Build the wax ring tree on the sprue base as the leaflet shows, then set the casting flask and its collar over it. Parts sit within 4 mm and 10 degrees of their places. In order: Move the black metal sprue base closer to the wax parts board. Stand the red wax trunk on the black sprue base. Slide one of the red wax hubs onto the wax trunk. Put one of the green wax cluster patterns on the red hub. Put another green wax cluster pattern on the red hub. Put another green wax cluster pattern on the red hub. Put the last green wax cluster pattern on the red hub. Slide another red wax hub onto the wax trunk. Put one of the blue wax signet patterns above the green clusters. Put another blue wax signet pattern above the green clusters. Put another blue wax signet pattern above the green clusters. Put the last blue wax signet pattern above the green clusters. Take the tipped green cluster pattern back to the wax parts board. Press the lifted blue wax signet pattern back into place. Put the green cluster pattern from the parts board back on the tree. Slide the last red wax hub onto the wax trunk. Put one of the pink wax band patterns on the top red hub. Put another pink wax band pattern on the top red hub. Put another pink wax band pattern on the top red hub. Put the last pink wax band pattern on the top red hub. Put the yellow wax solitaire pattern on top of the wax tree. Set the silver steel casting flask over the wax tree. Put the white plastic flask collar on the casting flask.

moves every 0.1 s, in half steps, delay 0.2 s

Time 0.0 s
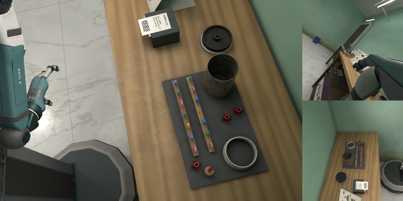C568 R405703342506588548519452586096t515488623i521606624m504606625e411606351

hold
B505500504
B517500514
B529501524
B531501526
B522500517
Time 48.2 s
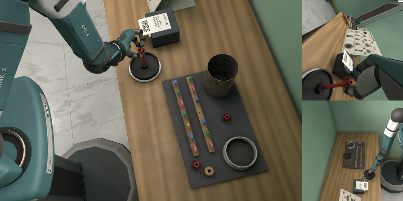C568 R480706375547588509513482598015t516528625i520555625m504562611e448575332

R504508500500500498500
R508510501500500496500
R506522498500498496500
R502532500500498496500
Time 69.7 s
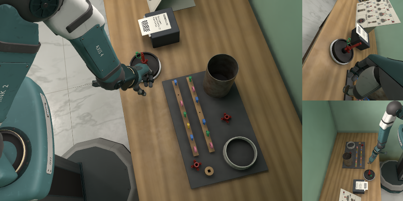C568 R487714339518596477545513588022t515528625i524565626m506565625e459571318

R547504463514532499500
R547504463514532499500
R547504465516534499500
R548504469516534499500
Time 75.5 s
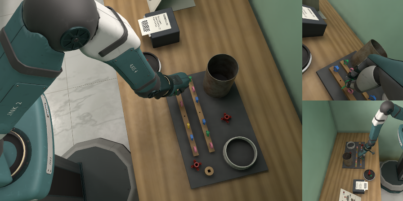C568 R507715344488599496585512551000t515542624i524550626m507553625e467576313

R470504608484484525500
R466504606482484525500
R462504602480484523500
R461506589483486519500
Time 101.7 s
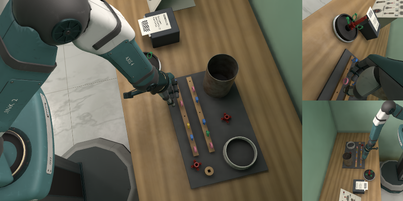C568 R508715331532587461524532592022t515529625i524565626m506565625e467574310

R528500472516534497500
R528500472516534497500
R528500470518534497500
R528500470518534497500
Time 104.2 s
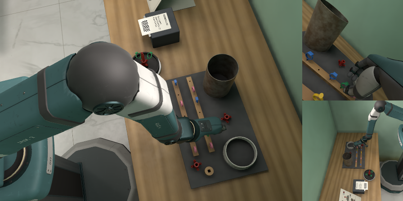C568 R535721305511599502597489521022t515529625i524565626m506565625e483586290

R498526500
R500516500
hold
hold
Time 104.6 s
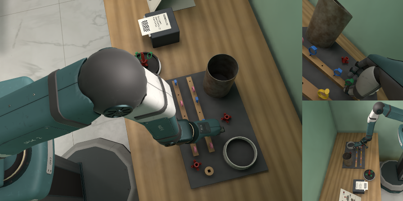C568 R535727305511599502597489521022t515529625i524565626m506565625e485591291

hold
Rt501506500i500494500m500495500
hold
Rt500506500i500493500m500495500
Rt500505500i499493500m500494500
Rt500505500i500493500m500495500
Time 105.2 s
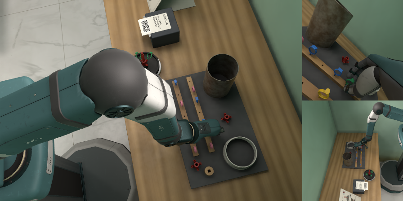C568 R535727305511599502597489521013t515533625i524561626m506561625e485591291

Rt500505500i500493500m500494500
Rt500505500i500494500m500494500
Rt500505500m500494500
R500498500t500504498i499496498m500499498
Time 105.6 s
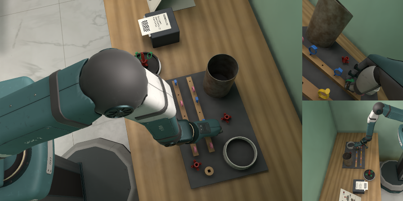C568 R535727305511599502597489521001t515538625i524554626m506555626e485591291

R500496500t501508497i499496498m499497497
R498490498t501508496
R498484498
R498480500m500496498
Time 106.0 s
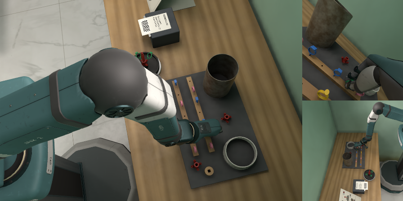C568 R535726306511599502597489521000t515540624i524550625m506555625e485590291

R498480500m500495498
R500484500t502505499m500498499
Rt502504500i500501500
hold
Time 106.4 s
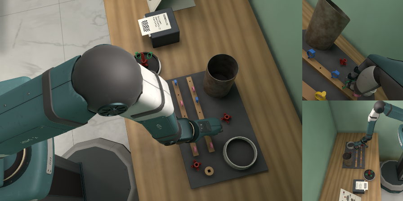C568 R535722305511599502597489521000t514541623i524549625m506553624e483587290

Rt502505499
hold
R498494502502502502500
R496484506504504504500
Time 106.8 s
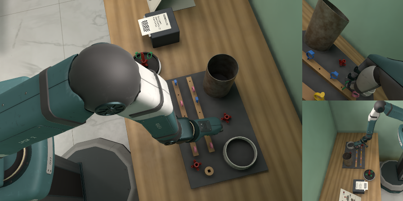C568 R535722305511599502597489521000t514540624i523549625m506553625e483586290

R491476511507508511500
R485472519513514519500
R478476526514518525500
R476480532514520527500
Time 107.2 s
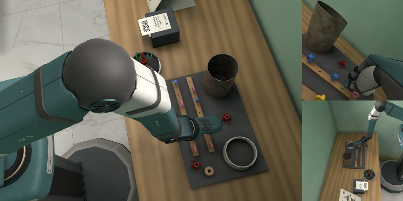C568 R533718307505600506599494516000t514541624i524549625m506553625e480581291

R473484534514520527500
R471490536512522527500
R469494540512522527500
R467500544510522527500
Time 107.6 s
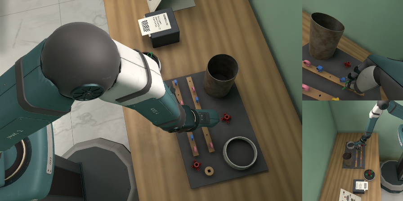C568 R527714314487598517599513501000t514541624i524549625m506553625e476576294

R464504550508524527500
R462510555506524527500t503506498
R458514559504524526500t503505498
R455518565502524526500t503506498i500500499
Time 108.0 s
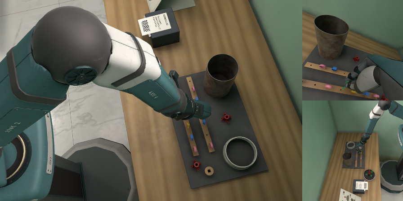C568 R519714324472592527593533485000t514541624i524549625m506553625e474576300

R451520569500526526500t503507498i500499499
R451518571498528524500m500498499
R451514569496528522500t502507498
R451508569494530522500
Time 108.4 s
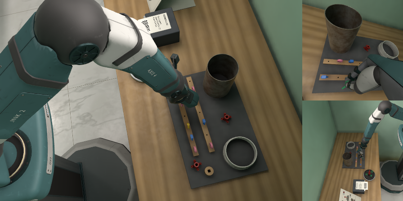C568 R507718341460584536579552467000t515541624i524549625m506553625e472579310

R455502567493530520500
R457498563491530517500
R460494557491528513500
R466492550491524509500
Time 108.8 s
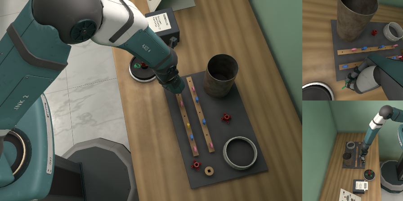C568 R498719353456580540563559450000t515541624i524549625m506553625e467582320

R473496540493516508500t502506498
R480502529494510506500t502505499i499500500
R489504515
R496504506i500501500m500499500
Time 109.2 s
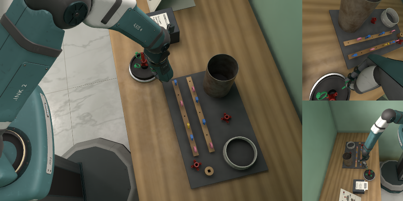C568 R490718364457580542549560437000t515541624i524549625m506553625e462583326

hold
hold
hold
R498502502502496500500
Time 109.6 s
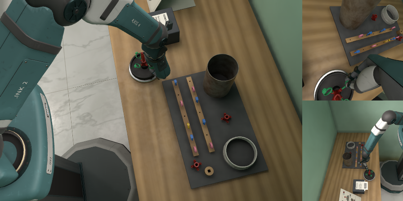C568 R490719365457580542549560436000t515541624i524550626m506554625e462584327

R498506506502492498500
R498508504
R498506502
R498504500500498500500
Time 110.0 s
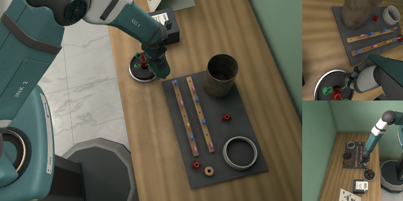C568 R489720366456580541551560439000t515541624i524550626m506554625e462585327

R498504498
R498502500
R498502502
R498502502
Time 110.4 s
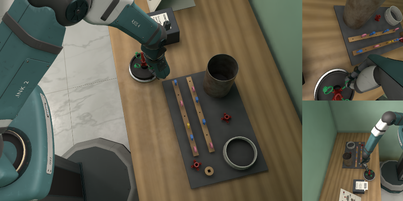C568 R489721366456580541552560439000t515541624i524550626m506554625e462585328

R498502502
hold
hold
R500500500
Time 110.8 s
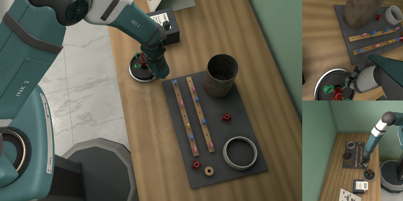C568 R488721366456580541552560439000t515541624i524550626m506554625e462585328

hold
hold
hold
R498500502500498500500t502506498m500497499
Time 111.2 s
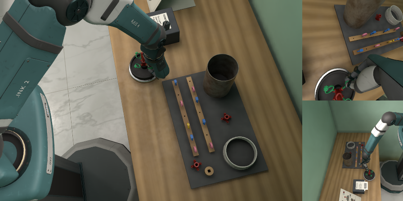C568 R488721366456580541552560439000t515541624i524550626m506554625e462586328

R498502504i500499499m500497498
R496502504500498500500
R496504504500498500500
R498504504500498500500
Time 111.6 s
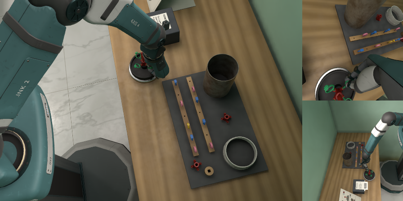C568 R488721367455580541553560440000t515541624i524550625m507553625e462586329

R498502502
hold
Rt502507498m499497499
Rt502506498
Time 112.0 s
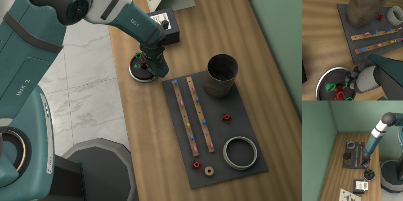C568 R487722367455580540553560440000t515542624i524549625m507553625e462586329

hold
hold
Rt501497500i500502501m500503500
Rt502498499m501503500
hold
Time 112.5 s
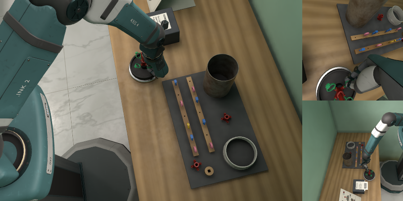C568 R487722367455580540553560440000t515541624i524549625m506553625e462586329

Rt503497499
Rt502495500m500499500
Rt501491501
Rt500491501
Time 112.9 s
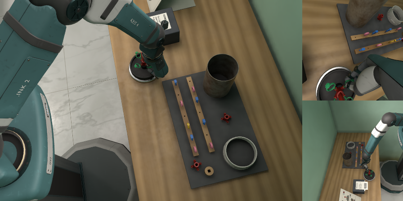C568 R487722367455580540553560440000t517538623i524551626m507556625e462586329

Rt497492501m499500500
hold
Rt497498500
Rm499501500
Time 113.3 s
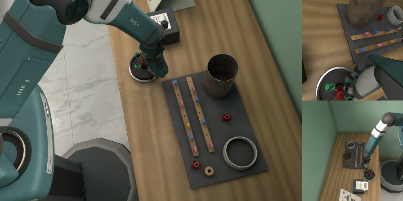C568 R487722367455580540553560440009t516529624i524551626m506555625e462586329

Rt499500500
hold
Rm499500500
hold
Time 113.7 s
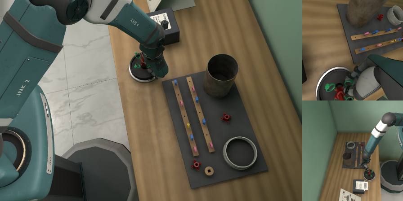C568 R487722367455580540553560440010t514528624i524551626m505556625e462586329

Rt501501500i500507501m502509500
R502498498i500515500
R504494494t501500500
R509488491500502500500i500505498
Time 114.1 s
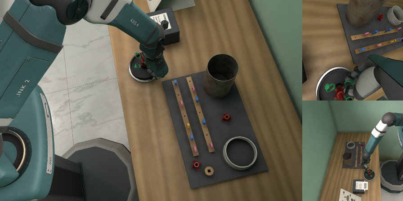C568 R487722367455580540553560440013t514528624i523552626m505560625e462586329

R511484489500504500500i500505499
R513480485500506500500m500501500
R515476483500506500500
R513470483500504500500
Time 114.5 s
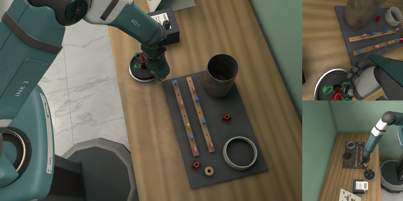C568 R489719365456580541552560439020t515528624i523563625m507565625e462584326

R511468487500504500500
R509468489500504500500
R509472493
R504484496
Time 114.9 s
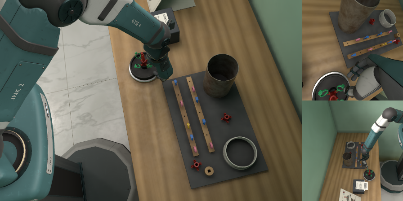C568 R492712362458580543550560437022t515528624i523565625m507565625e462578323

hold
hold
hold
R509500491502496498500t500498500i500502500m500502500
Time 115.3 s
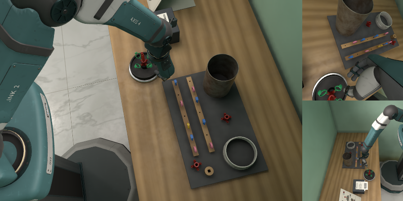C568 R493710361458580543549560437022t515528624i523565625m507565625e461577322

R520500479504490496500
R530500470506480494500
R537502465509470491500
R539502463509466489500
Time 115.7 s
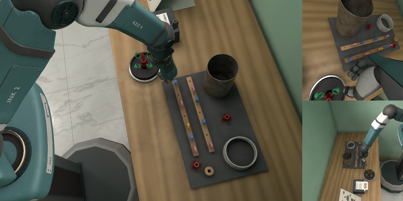C568 R497710358456580542556560443026t515526624i523567625m507567625e463577319

R539502463507466486500
R539502463505466486500
R539502463505466484500
R541502465503468484500
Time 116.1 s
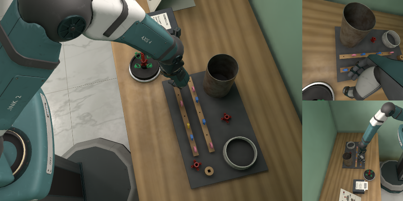C568 R505711349454582534574557463026t515526624i523567626m507567625e467577313

R543500465501468482500
R545502463501468482500
R545502463499468480500
R547502463499470480500
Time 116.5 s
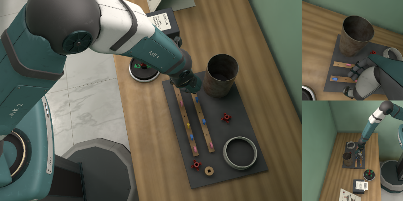C568 R516711341458588523588545487026t515526624i523567626m507567625e471577308

R547502465498470478500
R547504465496470478500
R547504467494472477500
R546504469494472477500
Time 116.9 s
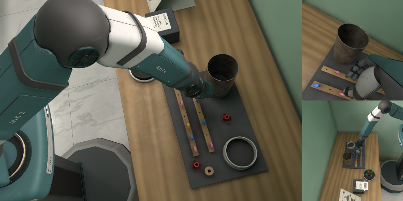C568 R526712333469594512595530507026t515526624i523567626m507567625e474578303

R544504471492472477500
R540504475492472477500
R538504477490472477500
R536506481488472477500
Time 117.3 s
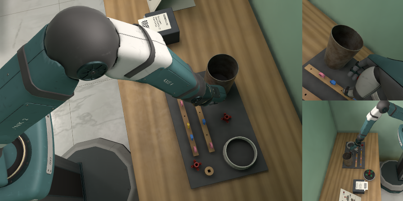C568 R535713328482598503596517523026t515526624i523567626m507567625e477580300

R531506484487472479500
R527506486488474479500
R525506488486474479500
R523508490486474479500
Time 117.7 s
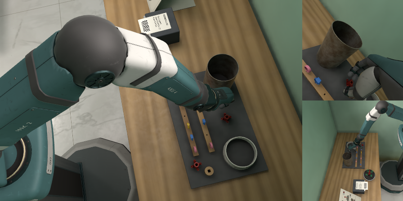C568 R543714324499600491591505542026t515526624i523567626m507567625e479583299

R521510491484474479500
R519510493484474479500
R516510495484474479500
R516512495481476481500
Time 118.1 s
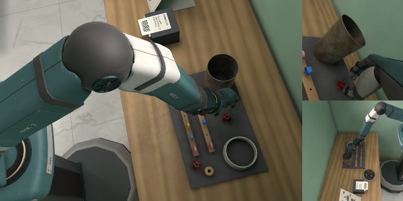C568 R548716322517597481581497559026t515526624i523567626m507567625e481586299

R514514497481476481500
R510516497485480483500
R508518499487484485500
R506518498491488491500
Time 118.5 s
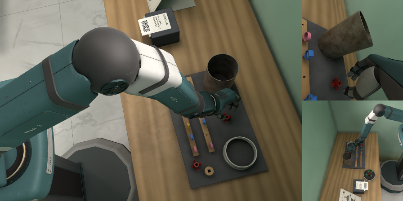C568 R552719321534590474568495573026t515526624i523567626m507567625e483591299

R502518500494494496500
hold
R500504500
R500500500500500498500
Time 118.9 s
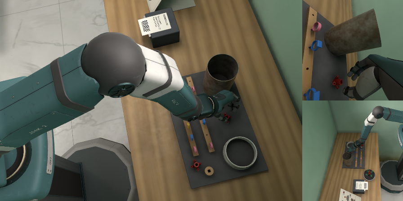C568 R553722320540587472564496577026t515526624i523567626m507567625e484594300

R500500500
R500500500500500500500
Rt501503500i498497500m499504500
hold
Ri498497500m499504500
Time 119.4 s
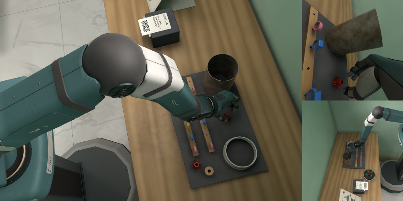C568 R553722320540587472564495577026t515526624i523567626m507567625e484594300

Ri499498500m498504500
hold
hold
hold
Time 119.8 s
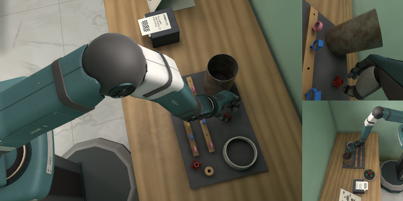C568 R553722320540587472564495577024t515529624i521564626m505573625e484594300

hold
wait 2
R500514500
R500530500
R500534500
